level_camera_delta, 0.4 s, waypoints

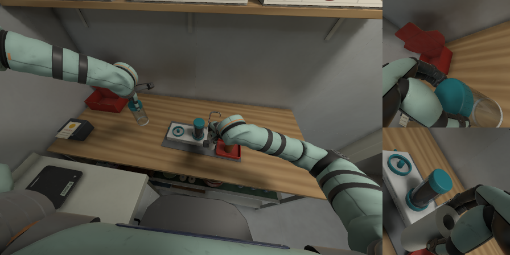R 92 467 307, 1 100 0, -17 0 99, 35, tips 12 14 104, 18 63 105, 4 61 105. L -249 384 424, 0 100 0, 58 0 -82, 50, tips 13 -7 104, 18 -69 105, 4 -70 106. Base. Head 6 50. Camera 667, 0 79 61, 100 0 0

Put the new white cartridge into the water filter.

R411514528500500500485t504521495i499486497m500495498 L499500500500500500485t503464491i499524495m501513498 B500500500
